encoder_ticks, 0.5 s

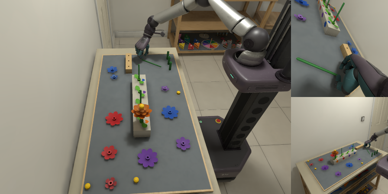R joints 57 74 30 57 10 54 -100, 573 -321 38, 0 0 -100, 68 73 0, 9, tips 17 30 107, 18 64 108, 6 43 74, -10 40 66, -21 39 60. Torso joints 728. Base. Camera 646 812 819, -6 -69 -72, -100 6 2
2694,2890,2389,2700,2160,2663,911,9,17,30,107,18,64,108,6,43,74,-10,40,66,-21,39,60,728,0,0,2048

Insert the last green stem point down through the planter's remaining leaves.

2673,2930,2393,2619,2133,2755,857,9,17,30,107,18,64,108,7,43,74,-10,40,66,-21,39,60,728,0,0,2048
